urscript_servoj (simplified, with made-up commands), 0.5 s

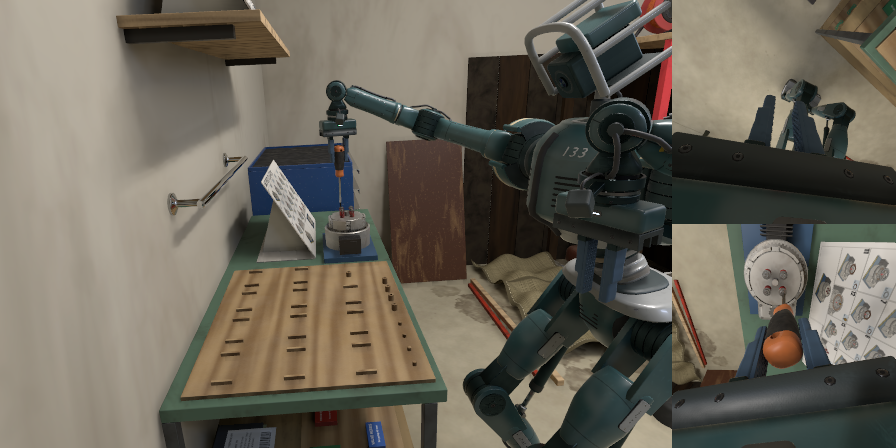R joints 110 59 -87 48 82 -112 -111, 486 -564 310, 1 -3 -100, 99 16 0, 33. L joints 93 86 -65 126 108 -113 61, 297 362 266, -1 0 -100, 30 -95 0, 21. Torso joints 327. Base. Camera 703 823 536, -13 -94 -30, -99 16 -5
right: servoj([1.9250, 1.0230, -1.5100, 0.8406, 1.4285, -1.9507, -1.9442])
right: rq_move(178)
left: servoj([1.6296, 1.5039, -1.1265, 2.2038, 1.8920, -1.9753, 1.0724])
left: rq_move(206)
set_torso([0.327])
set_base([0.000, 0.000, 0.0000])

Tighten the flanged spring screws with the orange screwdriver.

right: servoj([1.9078, 1.0213, -1.4986, 0.8326, 1.4266, -1.9502, -1.7873])
right: rq_move(193)
left: servoj([1.6307, 1.4990, -1.1260, 2.2015, 1.8925, -1.9780, 1.0754])
set_base([0.000, 0.000, -0.0001])
